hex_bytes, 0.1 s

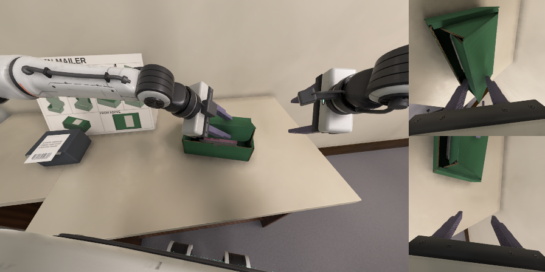R 289 277 338, 10 77 63, 11 -64 76, 86. L 73 309 321, 63 71 33, 12 -50 86, 52. Base. Camera 438, 0 74 67, 100 0 0

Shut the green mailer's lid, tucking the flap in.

8008008008008008005307FE7DF7FE87D7FA7AF7F6800800800
